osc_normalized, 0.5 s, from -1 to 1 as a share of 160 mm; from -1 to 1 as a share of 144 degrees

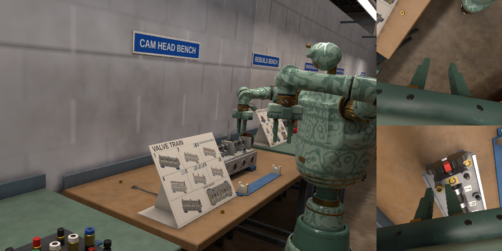R 330 -389 205, 0 0 -100, -58 81 0, 22. L 433 362 317, 0 0 -100, -97 26 0, 36. Base. Camera 943 1445 534, -16 -97 -16, -99 15 6

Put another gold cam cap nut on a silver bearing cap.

[0.461, -0.023, -0.014, 0.003, -0.010, 0.203, 0.52, 0.000, 0.000, 0.000, 0.000, 0.000, 0.000, 0.35, 0.000, 0.000, 0.000]
